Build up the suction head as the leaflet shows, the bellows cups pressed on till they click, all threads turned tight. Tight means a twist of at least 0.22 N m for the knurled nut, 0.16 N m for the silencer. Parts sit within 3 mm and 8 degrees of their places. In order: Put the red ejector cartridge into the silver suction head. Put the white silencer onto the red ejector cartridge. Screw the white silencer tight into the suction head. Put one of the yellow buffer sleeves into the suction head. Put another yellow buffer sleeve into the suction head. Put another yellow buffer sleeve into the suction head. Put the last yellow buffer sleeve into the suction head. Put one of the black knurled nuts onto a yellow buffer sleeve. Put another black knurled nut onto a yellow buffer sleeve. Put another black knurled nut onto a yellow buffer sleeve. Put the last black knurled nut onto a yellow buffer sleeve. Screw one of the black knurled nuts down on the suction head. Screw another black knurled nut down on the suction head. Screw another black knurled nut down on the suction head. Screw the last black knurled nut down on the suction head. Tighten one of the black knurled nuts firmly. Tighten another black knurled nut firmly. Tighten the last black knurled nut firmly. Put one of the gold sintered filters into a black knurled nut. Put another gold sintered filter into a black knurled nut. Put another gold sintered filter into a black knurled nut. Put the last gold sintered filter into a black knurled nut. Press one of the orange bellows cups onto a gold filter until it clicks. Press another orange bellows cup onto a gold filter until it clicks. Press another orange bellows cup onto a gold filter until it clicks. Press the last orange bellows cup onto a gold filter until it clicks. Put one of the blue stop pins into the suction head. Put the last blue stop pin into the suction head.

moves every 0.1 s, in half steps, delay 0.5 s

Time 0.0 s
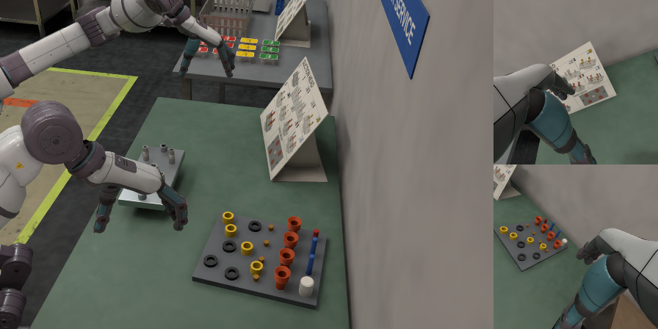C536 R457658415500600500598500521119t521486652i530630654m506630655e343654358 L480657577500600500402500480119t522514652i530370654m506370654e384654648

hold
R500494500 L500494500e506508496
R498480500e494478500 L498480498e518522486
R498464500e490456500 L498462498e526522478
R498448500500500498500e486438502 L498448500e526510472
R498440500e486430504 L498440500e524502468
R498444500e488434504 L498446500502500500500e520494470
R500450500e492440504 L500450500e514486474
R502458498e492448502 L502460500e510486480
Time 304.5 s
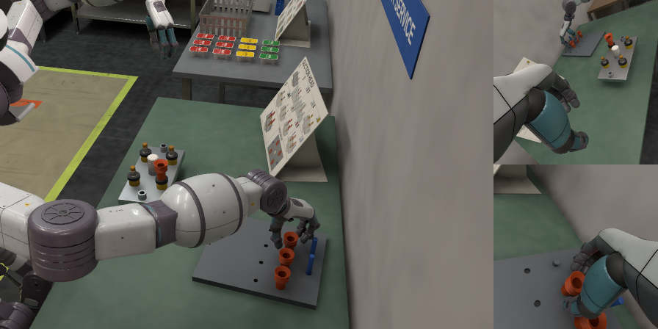C536 R542729478500600500588500547051t521522653i533594655m509594655e426657401 L438669641500600500439500579050t521477653i530407655m506406654e320648680

Rt500504500i500494500m500495500
Ri500494500m500495500
Rt500504500i500494500m501495500
Rt500504500i500494500m501495500
Rt500504500i500494500m500495500
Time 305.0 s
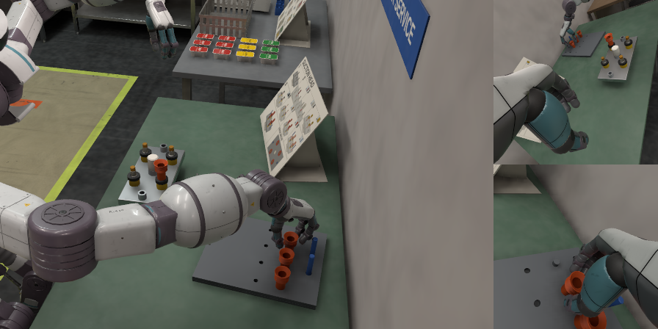C536 R542729478500600500588500547041t522527653i533587655m509588655e426657401 L438669641500600500439500579050t521477653i530407655m506406654e320648680

Rt500501500i500499500m500495500
Rt500499500m500494500
Rt501511498i499493498m500496498
Rt502522494i499488496m499492496
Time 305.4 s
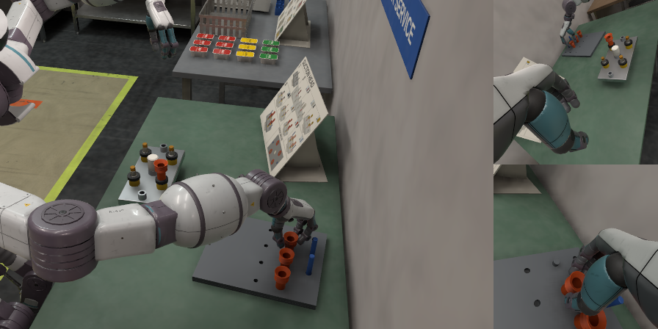C536 R542729478500600500588500547030t522530653i533580655m509582655e426657401 L438669641500600500439500579050t521477653i530407655m506406654e320648680

Rt502523494
Ri499488496m499491496
Ri498489497
R500492500t502519495i498489497m500491497
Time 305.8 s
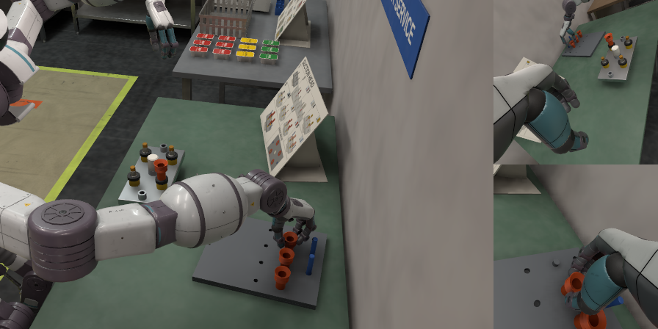C536 R542729478500600500588500547029t522530653i533579655m509579655e426657401 L438669641500600500439500579050t521477653i530407655m506406654e320648680

R500476500t502519495i498488497m500491497
R494452502t503521494i498487496m499490496
R486432506t503522494m499489496
R464426516500504500500t503523493e484446482
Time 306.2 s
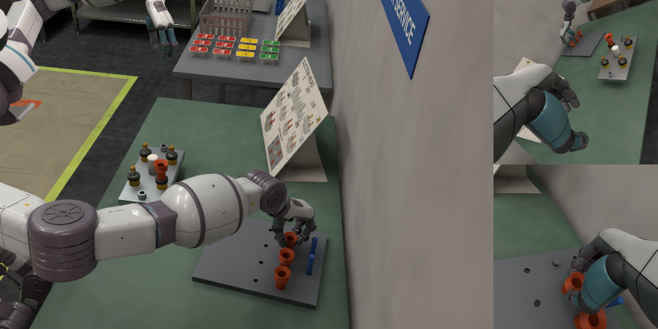C536 R542729478500600500588500547022t521535652i534576654m509578654e426657401 L438669641500600500439500579050t521477653i530407655m506406654e320648680

R438430530500510500500t503524493i497486495m500488495
R416434538500514500500t503526492
R408442542500514502500t504528491i497484495m499486494e472444472
R410442542500512502500e474440480
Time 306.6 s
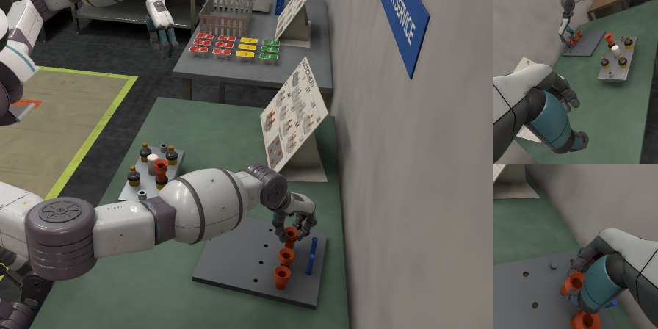C536 R542723478501600500588499547022t521535653i534576655m509578654e426655401 L438669641500600500439500579050t521477653i530407655m506406654e320648680

R410442542500512502500e476446484
R410440542500512502500e476444488
R408444542500514502500e480450494
R406446544500514502500e482448500
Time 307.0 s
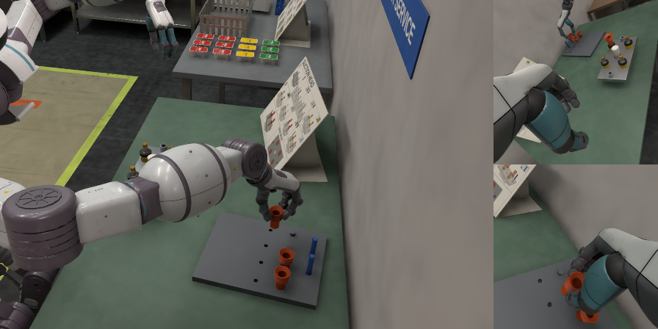C536 R529709484501600500591499540023t521534653i534577655m509579655e421644396 L438669641500600500439500579050t521477653i530407655m506406654e320647680

R404452546500514502500e484450504
R402458548500512502500e486452508
R400466548500512502500e490456514
R398474548500514502500e492456518
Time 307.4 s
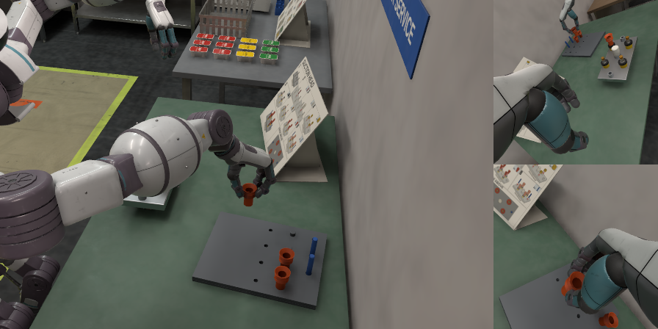C536 R510697492501600500595499532024t522534653i534577655m509579655e416633391 L438669641500600500439500579050t521477653i530407655m506406654e320648680

R398482550500514502500e496458524
R396490550498512502500e502462532
R396496550498512502500e506464538
R396502550500512502500e508466542
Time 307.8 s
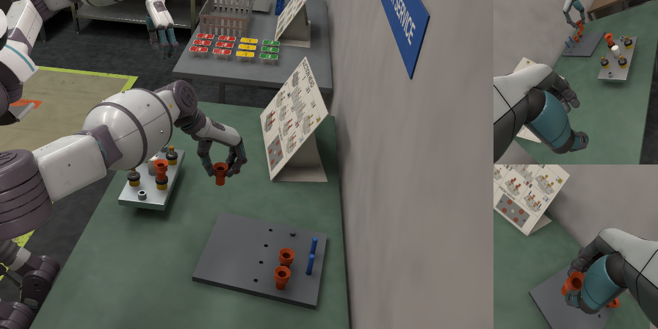C536 R491688501501600501597499523024t522534653i534577655m509579655e412623391 L438669641500600500439500579050t521477653i530407655m506406654e320648680

R394510550500514504500e512466548
R394514550500514504500e516468558
R396514550498512502500e518468566
R404514548498512502500e518470568
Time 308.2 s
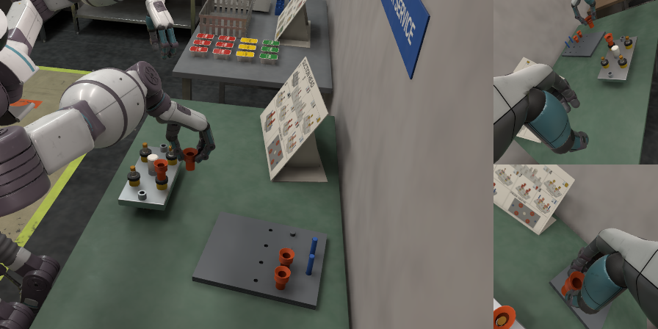C536 R467684512502600500599498512024t522534653i534577655m509579655e411613397 L438668641500600500439500579050t521477653i530407655m506406654e320648680

R414514542498510502500e530500562
R430516534500510502500e536522550
R450520524500506502500
R470528516500504502500
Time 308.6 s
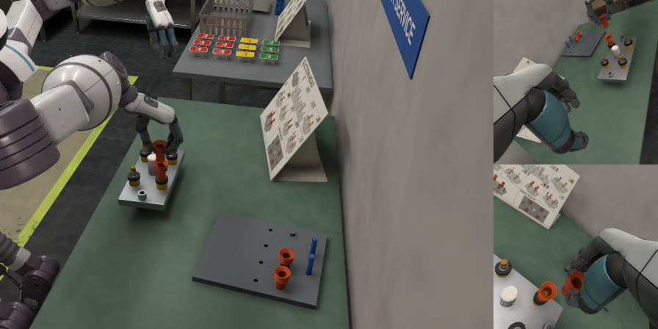C536 R449686520501600501600499504024t522534653i534577655m509579655e413608404 L438669641500600500439500579050t521477653i530407655m506406654e320647680

R484534510
R492538504
R498536500
R500526500
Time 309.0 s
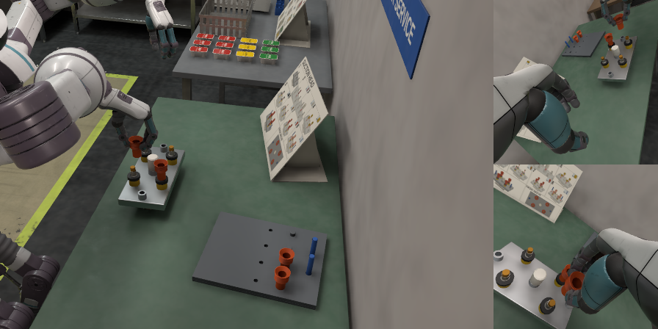C536 R432689528501600500600499497024t522534653i534577655m509579655e418607416 L438669641500600500439500579050t521477653i530407655m506406654e320648680

Rt502528491i497482494
hold
R500500500
hold
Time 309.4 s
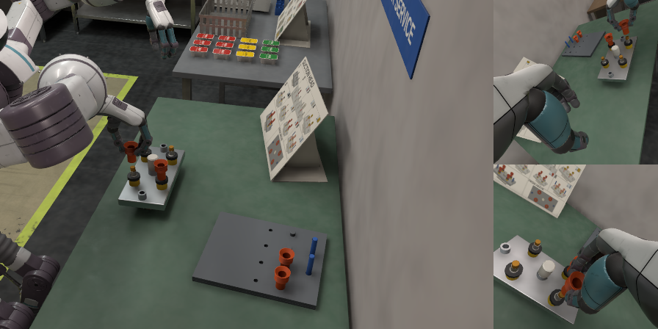C536 R429696529500600500600500496024t522534653i534577655m509579655e421610421 L438669641500600500439500579050t521477653i530407655m506406654e320648680

hold
R502506498
R502512498
R500520498
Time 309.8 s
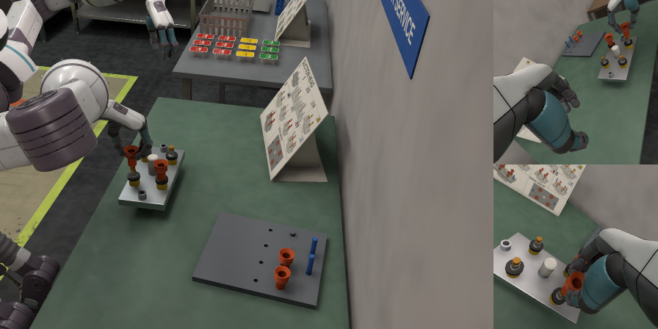C536 R429698529500600500600500496024t521534653i534577655m509579655e423612421 L438669641500600500439500579050t521477653i530407655m506406654e320648680

R500522500e504504508
R500522500e504504508
R500518500
R500512500
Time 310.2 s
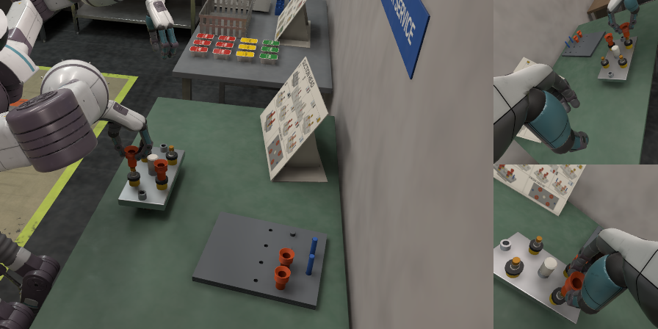C536 R429699529500600500600500496024t521534653i534577655m509579655e423612421 L438669641500600500439500579050t521477653i530407655m506406654e320648680

hold
hold
hold
R500508500
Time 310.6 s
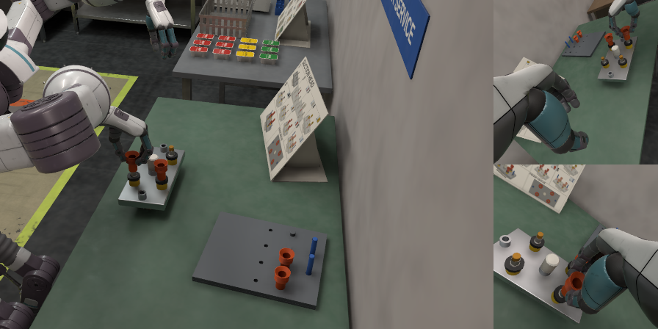C536 R429703529500600500600500496024t521534653i534577655m509579655e424613422 L438669641500600500439500579050t521477653i530407655m506406654e320648680

R500514500
R500518500
R500516500
R500516500
R500516500
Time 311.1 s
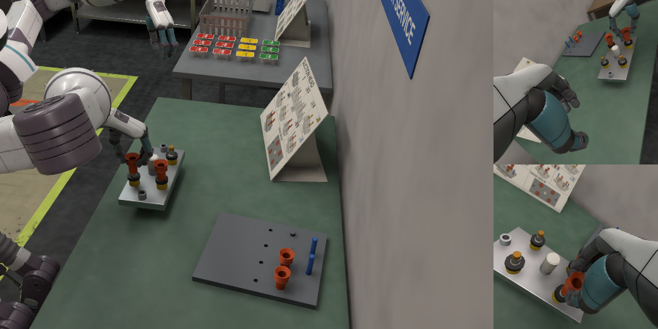C536 R429704529500600500600500496024t521534653i534577655m509579655e424614422 L438669641500600500439500579050t521477653i530407655m506406654e320648680

R500518500
R500522500
Ri498485494
hold
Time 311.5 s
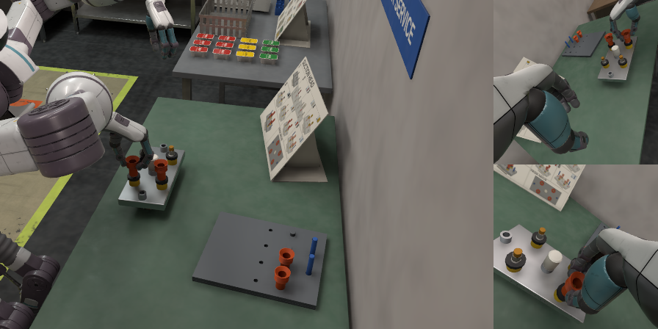C536 R429707529500600500600500496024t521534653i534577655m508578655e425616423 L438669641500600500439500579050t521477653i530407655m506406654e320648680

R500512500
R500506500
R500500500
R500494500
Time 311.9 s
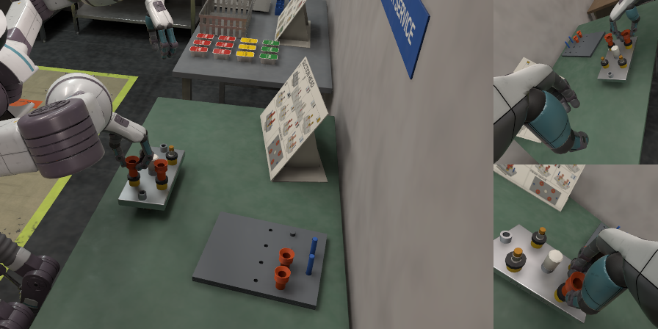C536 R429707529501600501600499495023t521533653i534576655m508578654e426617423 L437668641500600500439500579050t521477653i530407655m506406654e320648680

R500494500
hold
hold
R500496500t501515497i498492498m500493498
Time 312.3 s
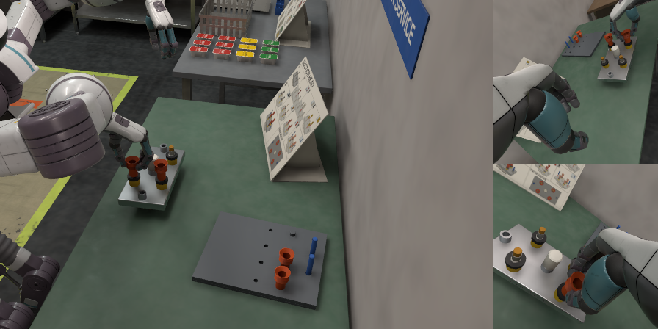C536 R429707529500600500600500495023t521533653i534576654m508578654e426617423 L438669641500600500439500579050t521477653i530407655m506406654e320648680

R500498500t499500500i500499500m500499500
Rt500499500i500501500m500501500
hold
Rt500500499i500501499m500501499
R500498500
R500482500t500496500i500505500m500505500e490480500
R500462500t500493500i500513500m500510500e484470494
R506436496t501489500i500517500m500514500
R516428488500498500500t501490500i499513500
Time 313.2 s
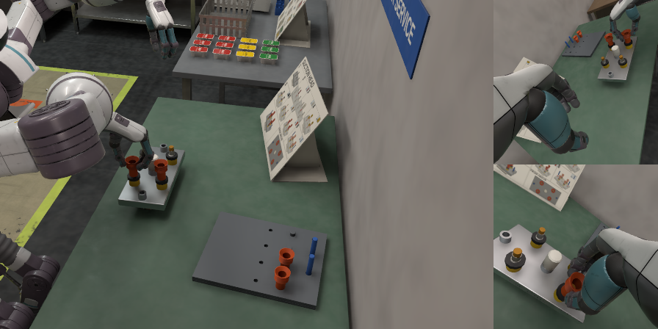C536 R429707529500600500600500496028t521530653i535578655m509580655e426617423 L438669641500600500439500579050t521477653i530407655m506406654e320648680

R548452470500494500500t501497500i499505500m500505500
R578488452500488500500t500502500e476522420
R600514438500486502500i500498500e476538412
R602518436500486500500e476542416
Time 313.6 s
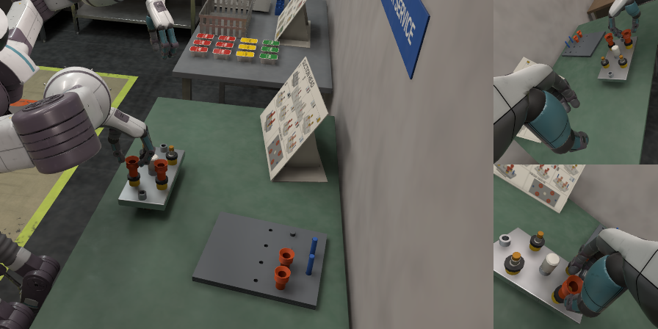C536 R429702529500600500600500496041t521525653i535586655m509587654e424614422 L438669641500600500439500579050t521477653i530407655m506406654e320648680

R600520436500486500500i500499500e476544424
R598520438500486498500e476542430
R600520438500486498500e478542438
R600518438502486498500e478538446
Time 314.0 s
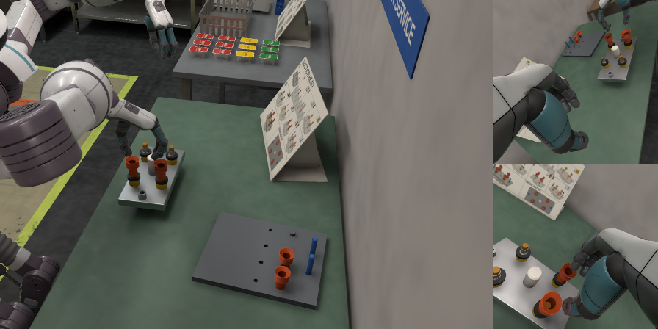C536 R443695521500600500600500503053t522521653i534595655m509594654e418614407 L438669641500600500439500579050t521477653i530407655m506406654e320648680

R600520438502486500500
R600520438500486500500
R600520438500488498500e488534468
R598520438500488498500e492532476
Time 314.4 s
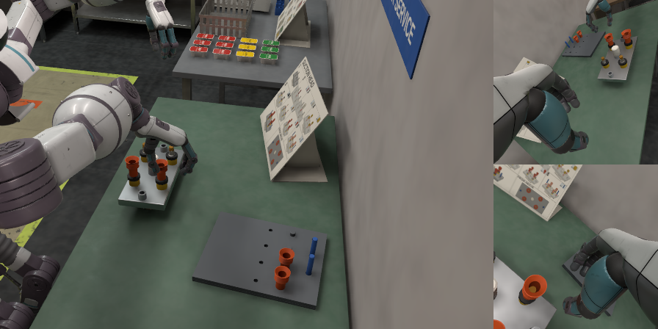C536 R461698510500600499599500511052t522522653i534594655m509594654e414621396 L438669641500600500439500579050t521477653i530407655m506406654e320648680

R598518438502486498500e494530480
R600520440502486498500e500530488
R600518438500486498500e504530494
R598520438500486500500e510530502
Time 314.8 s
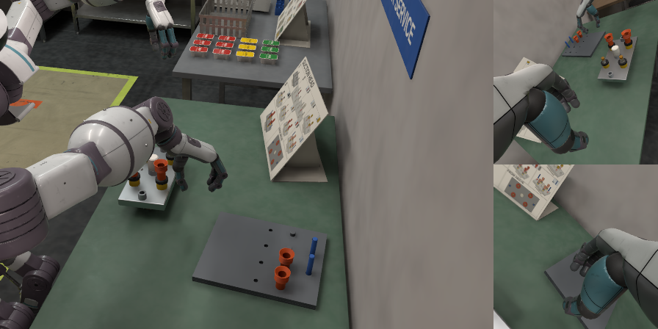C536 R481702498499600499598501521052t521522653i534594655m509594654e411628387 L438669641500600500439500579050t521477653i530407655m506406654e320648680

R600518440500486498500e510532502
R600520440500488498500e518534512
R598520440500488498500e522540516
R594522442500488498500e524542520
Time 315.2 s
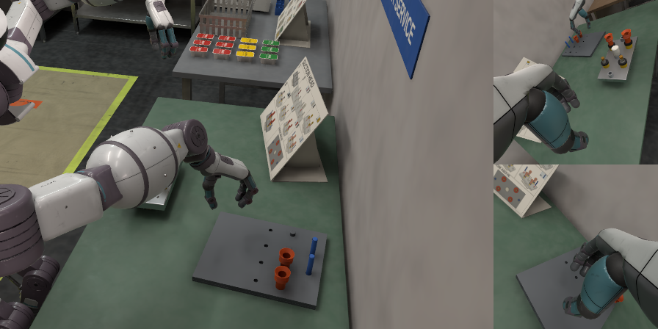C536 R501706486500600500595500530052t521522653i534594655m509594654e410634383 L438669641500600500439500579050t521477653i530407655m506406654e320647680

R584522450500488498500e522538522
R568530458500490498500e522540522
R542534476e516530516
R520534488
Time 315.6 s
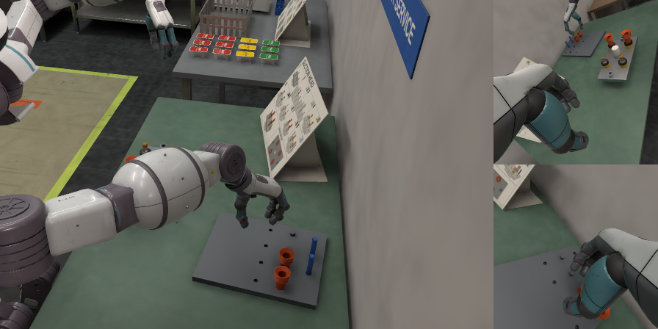C536 R521709473500600500592501539052t521522653i534594655m509594654e413640384 L438669641500600500439500579050t521477653i530407655m506406654e320648680

R504520498
R500508500500500500500
hold
hold
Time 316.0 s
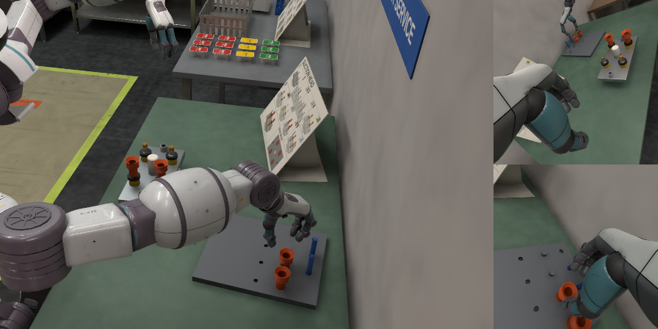C536 R538716463500600500589500546052t521522653i534594655m509594654e419650390 L438669641500600500439500579050t521477653i530407655m506406654e320648680

hold
R500514500
R498528498500498500500
R498542498
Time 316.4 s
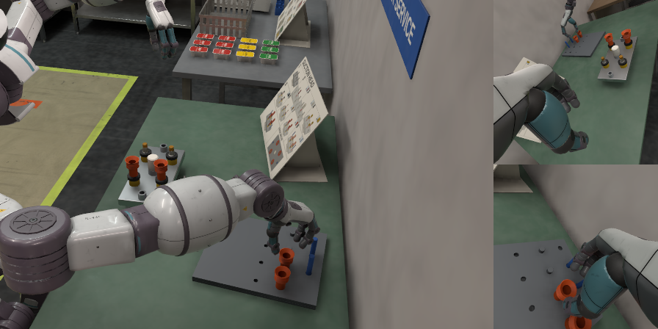C536 R538718463500600500589500546052t521522653i534594655m509594654e419652390 L438669641500600500439500579050t521477653i530407655m506406654e320648680

R500540498
R500538500e502510502
R500530500e502508502
R500516500
R500506500
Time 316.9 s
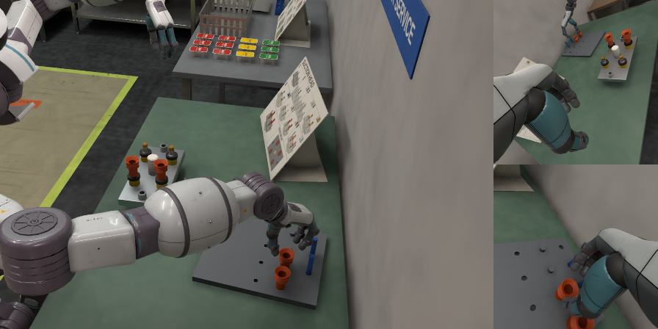C536 R538721463500600500588500547052t521522653i534594655m509594654e419653390 L438669641500600500439500579050t521477653i530407655m506406654e320648680

hold
hold
hold
Rt500503500i500497500m500497500
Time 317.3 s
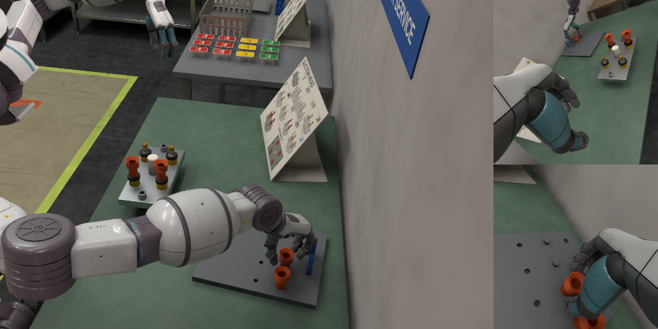C536 R538728463500600500588500547052t521522653i534594655m509594654e420656390 L438669641500600500439500579050t521477653i530407655m506406654e320648680

Rt500504500i500495500m500495500
Rt500504500
Rt500504500i500495500m500495500
Rt500504500i500495500m500495500
Ri500495500
Rt500504500i500495500m501495500
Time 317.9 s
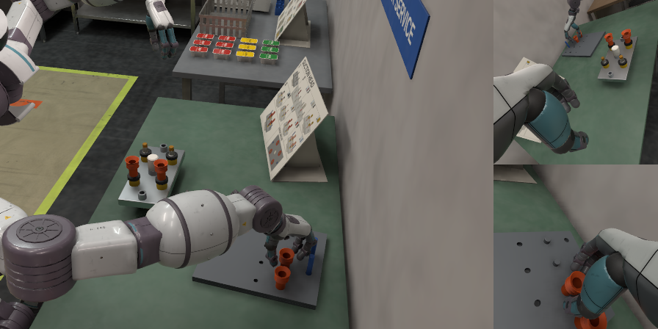C536 R538729463500600500588500547051t521522653i534593655m509594654e420657390 L438669641500600500439500579050t521477653i530407655m506406654e320648680

Rt500504500i500495500m501495500
Ri500495500
Rt500504500i500495500m500495500
Rt500504500i500495500m500495500
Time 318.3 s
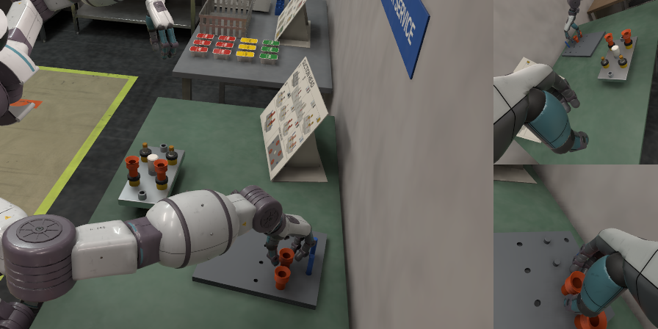C536 R538729463500600500588500547040t522527653i534587655m509587654e420657390 L438669641500600500439500579050t521477653i530407655m506406654e320648680

Rt499500500i500499500m499500500
Rt500511497i499495498m499496498
Rt502522494i498491497m499492496
Rt503530490i498486495m499487494
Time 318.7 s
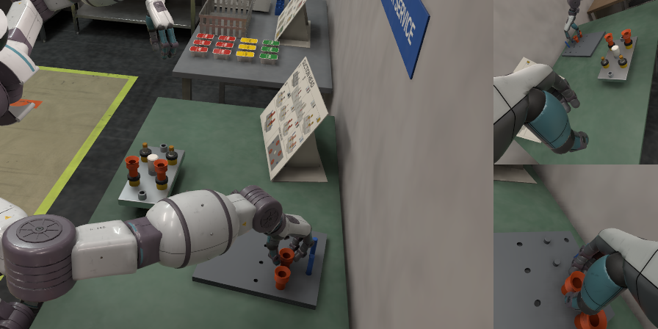C536 R538729463500600500588500547029t522531653i534580655m509582654e420657390 L438669641500600500439500579050t521477653i530407655m506406654e320648680

Rt503527492
Rt503526492i498485495m499486495
hold
R500490500
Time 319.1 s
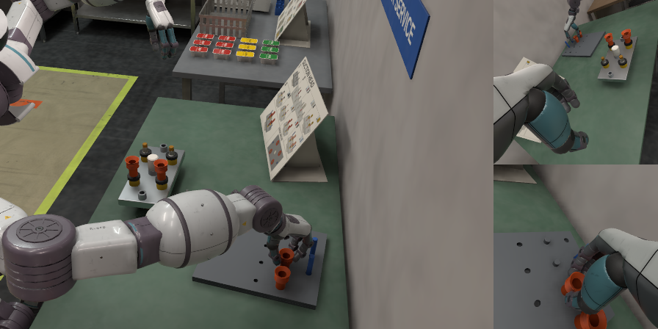C536 R538729463500600500588500547027t521532653i534579655m509580654e420657390 L438669641500600500439500579050t521477653i530407655m506406654e320648680

R500476500m500488495
R496456506
R488438514
R472436532500504500500e490452494
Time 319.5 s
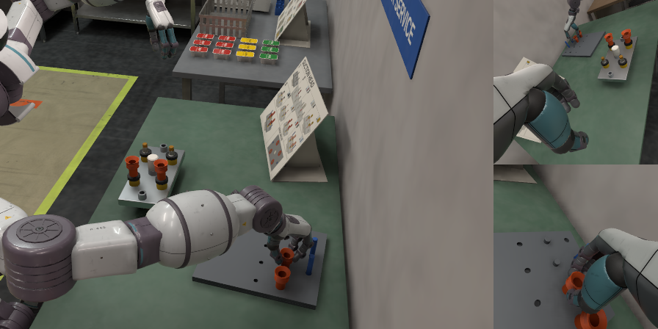C536 R538729463500600500588500547020t521537652i534577654m508578653e420657390 L438669641500600500439500579050t521477653i530407655m506406654e320648680

R450450556500510500500
R432468576500514500500
R426476584500514502500
R428474582500514502500e500456512
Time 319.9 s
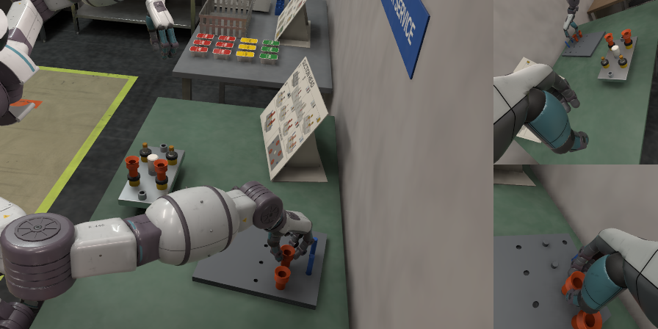C536 R538723463500600500588500547022t521536653i534577654m509579654e419654390 L438669641500600500439500579050t521477653i530407655m506406654e320648680

R428474582500514500500e502456516
R428474582500512500500e504458520
R426476586500512500500e508464526
R426476584500512502500e512468532
